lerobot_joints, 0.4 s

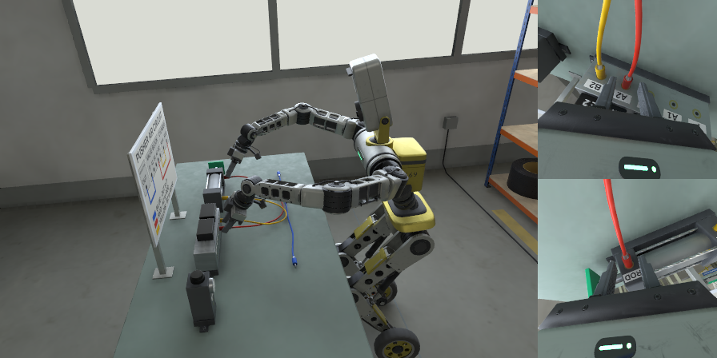R joints 105 28 -107 66 -83 54 -141, 667 -149 72, 51 21 -83, -6 98 21, 38. L joints 109 43 -111 77 -87 53 -137, 642 248 72, 55 -14 -83, -6 98 -20, 38. Torso joints 282. Base. Camera 430 1377 881, 3 -87 -49, -100 0 -7
{"right_j1.pos": 105.0, "right_j2.pos": 27.8, "right_j3.pos": -107.5, "right_j4.pos": 66.1, "right_j5.pos": -83.1, "right_j6.pos": 53.6, "right_j7.pos": -141.0, "right_grip.pos": 35, "left_j1.pos": 108.5, "left_j2.pos": 42.6, "left_j3.pos": -110.7, "left_j4.pos": 77.0, "left_j5.pos": -86.9, "left_j6.pos": 53.1, "left_j7.pos": -137.4, "left_grip.pos": 35, "t1.pos": 281.7, "forward.pos": 0.0, "left.pos": 0.0, "turn_left.pos": 0.0}

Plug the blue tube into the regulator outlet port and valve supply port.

{"right_j1.pos": 113.0, "right_j2.pos": 33.0, "right_j3.pos": -111.8, "right_j4.pos": 80.9, "right_j5.pos": -90.5, "right_j6.pos": 57.9, "right_j7.pos": -119.6, "right_grip.pos": 35, "left_j1.pos": 116.2, "left_j2.pos": 48.4, "left_j3.pos": -113.6, "left_j4.pos": 89.6, "left_j5.pos": -94.5, "left_j6.pos": 60.2, "left_j7.pos": -119.2, "left_grip.pos": 35, "t1.pos": 281.7, "forward.pos": 0.2, "left.pos": 0.0, "turn_left.pos": 0.0}
